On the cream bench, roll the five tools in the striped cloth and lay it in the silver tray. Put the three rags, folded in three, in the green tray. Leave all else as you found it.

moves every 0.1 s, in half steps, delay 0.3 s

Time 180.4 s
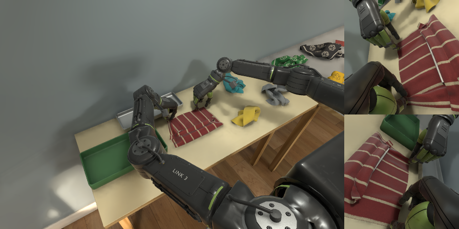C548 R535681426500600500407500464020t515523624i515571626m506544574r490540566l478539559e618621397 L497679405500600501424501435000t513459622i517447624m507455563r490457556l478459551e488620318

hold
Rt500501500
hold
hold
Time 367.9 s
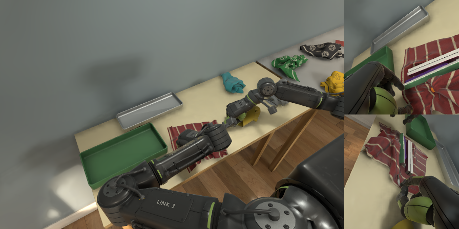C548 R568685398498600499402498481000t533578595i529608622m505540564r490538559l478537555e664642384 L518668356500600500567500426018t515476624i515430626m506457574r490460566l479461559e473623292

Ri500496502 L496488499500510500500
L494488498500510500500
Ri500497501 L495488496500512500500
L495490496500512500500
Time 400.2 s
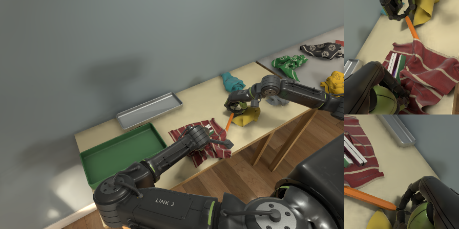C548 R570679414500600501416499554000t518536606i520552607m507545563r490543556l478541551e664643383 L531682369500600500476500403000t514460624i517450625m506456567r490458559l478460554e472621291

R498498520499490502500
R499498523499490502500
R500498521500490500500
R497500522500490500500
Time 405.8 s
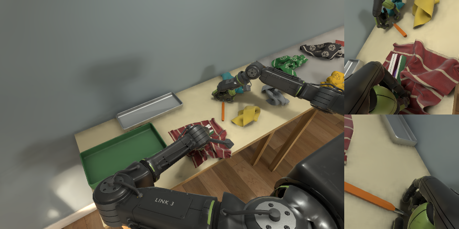C548 R564687441500600500404500529017t517524606i517569607m507543574r490540566l479539560e648639391 L531682369500600500476500403000t514461624i517450625m506456567r490458559l478460554e472620291

R500466494499498497500 L485468502500504500500r500500502l500500502
R498468487499494497500 L475472505500508500500i500501499r500500502
R494468479500490500500 L466476508500512500500
R495468475500488500500 L457478510500516500500
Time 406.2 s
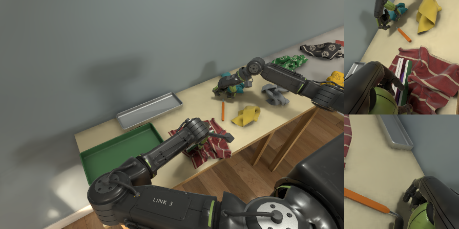C548 R564680441500600500404500529017t517524606i517569607m507543574r490540566l479539560e649637392 L530673369500600500475500403017t515475624i515430626m506456574r490460564l478460558e471616290

R495472469500486500500 L448480513500520500500
R494476467500484500500 L443484516501522498500
R494480467500484500500 L443488516501520498500
R495484469500484500500 L450492514500518500500
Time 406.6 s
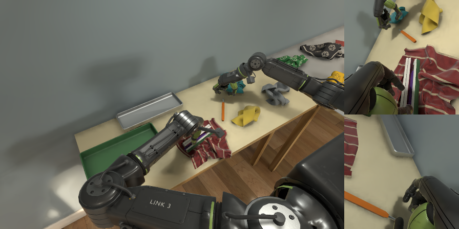C548 R563674438500600500403500524017t517524606i517569607m507543574r490540566l479539560e649635393 L524668370500600500468500405017t515476624i515431625m506456574r490460566l478461560e469610287

R497488476500488500500 L461494511500514500500
R497492482499492502500 L472496508502510501500e501496504
L487498502502506501500e501496504
R501496496500498500500
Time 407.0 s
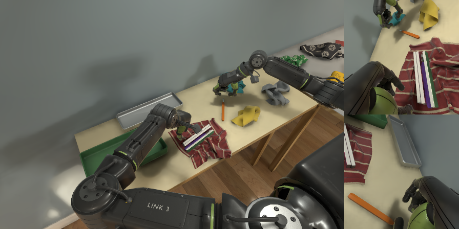C548 R561670431501600500401501513017t517524606i517569607m507543574r490540566l479539560e649634393 L512666374501600499454500411018t515476624i515431625m506456574r490460566l478461560e468607285

hold
R501498498
hold
Rt501498505i499504506
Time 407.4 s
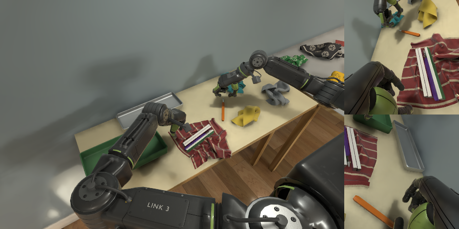C548 R561669428500600500400500507017t517524606i517569607m507543574r490540566l479539560e650634393 L506665375501600500448500414018t515476624i515431625m506456574r490460566l478461560e467607285

Rt501489514i498515515
Rt502476517i498528516
Rt498469512i499530509
Rt498476503
Rt497488499
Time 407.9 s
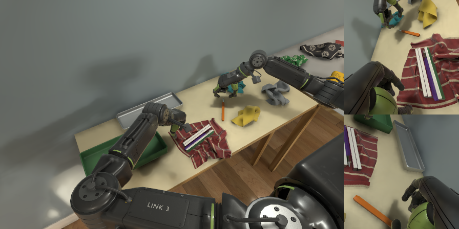C548 R561669428500600500400500507024t518521612i516575615m507543574r490540566l479539560e649634393 L506665375501600500448500414018t515476624i515431625m506456574r490460566l478461560e467607285

Rt498495499i500502500
Rt499498500
hold
hold
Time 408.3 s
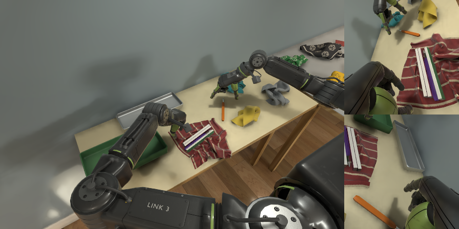C548 R561669428500600500400500507070t516489623i515605624m507543574r490540566l479539560e649634393 L506665375501600500448500414018t515476624i515431625m506456574r490460566l478461560e467607285

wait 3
R497496495499500497500t500515502i500485502 L499498502497500501500t500495500i500504500
R495494490499500496500t500516502i500484502 L497498503495498503500
R490494484500500494500t500514501i500486501 L496498507494496505500t500495500i500505500
R490494480500500492500t500509500i500490500 L493498508492494504500t500495500i500505500
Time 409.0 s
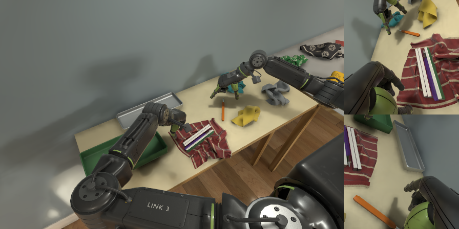C548 R561669428500600500400500507071t515489623i515605624m507543574r490540566l479539560e649634393 L506665375501600500448500414017t515476624i515431625m506456574r490460566l478461560e467607285

R485492474499500489500t500509500i500490500 L493498510492494506500t500498499i500503499r500499500
R482494471500500487500t500511500i500490500 L490498512489494507500t501495499i501505499m500500497r500500498l501500498
R482494471500500487500t500510500i500489500 L490500512489494507500t500499500i500502500m500501500r500499500l501500500
R484494472500500487500t500508500i500488500 L492500512492494506500t500496499i500504499m500500498r500500498l500500498
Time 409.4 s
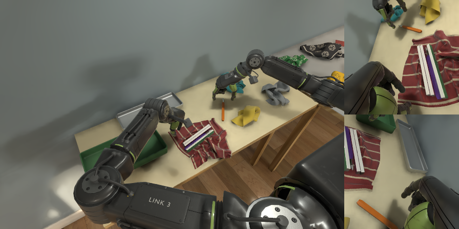C548 R559668425506600499400506507043t515507625i515585626m507543574r490540566l479539560e647633394 L505665377498600494451494413008t515469624i515437625m506456574r490460566l478461560e468606288

R485494474499500489500t500508500i500487500 L493498510492494504500t500497499i500503499m500500497r500500497l500500497
R485496474499500491500t500509500i501488500e477490505 L493498510492494504500t500499500i500501500m500500501r500500501l500500501
R487498475500500494500t500511499i500493499 L493500510494496505500t500498500i500502500m500501500r500499500l501500500
R487498475499500496500t500503499i500495499 L494500511494498505500m500500498r500499498l500500499
